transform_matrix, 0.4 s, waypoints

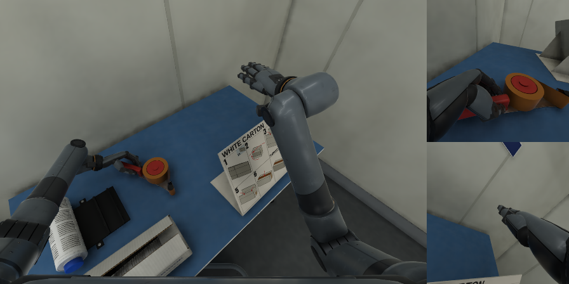R 579 -128 1162, 39 10 -91, 88 24 41, 28, tips 58 103 74, 33 143 97, 6 153 102, -22 141 101. L 527 338 817, -24 -65 -72, -94 34 0, 16, tips 17 -31 123, 25 -63 124, 6 -63 123, -14 -63 121. Base. Head 0 52. Camera 126 0 1517, 62 0 -78, 0 -100 0
right matrix: -0.260 0.881 0.394 0.579 0.966 0.241 0.097 -0.128 -0.009 0.406 -0.914 1.162; gripper: 0.028; thumb: 0.058 0.103 0.074; index: 0.033 0.143 0.097; middle: 0.006 0.153 0.102; ring: -0.022 0.141 0.101
left matrix: -0.240 -0.942 -0.236 0.527 -0.681 0.337 -0.651 0.338 0.692 0.005 -0.721 0.817; gripper: 0.016; thumb: 0.017 -0.031 0.123; index: 0.025 -0.063 0.124; middle: 0.006 -0.063 0.123; ring: -0.014 -0.063 0.121
base: 0.000 0.000 0.000
head: 0.001 0.902

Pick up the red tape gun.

right matrix: -0.260 0.881 0.395 0.579 0.966 0.241 0.098 -0.128 -0.009 0.406 -0.914 1.162; gripper: 0.027; index: 0.034 0.142 0.097; middle: 0.006 0.153 0.101; ring: -0.022 0.145 0.096
left matrix: -0.251 -0.937 -0.243 0.528 -0.679 0.349 -0.646 0.339 0.690 0.003 -0.723 0.871; gripper: 0.001; thumb: 0.021 -0.066 0.106; index: 0.023 -0.041 0.115; middle: 0.006 -0.056 0.120; ring: -0.013 -0.056 0.118
head: 0.001 0.904
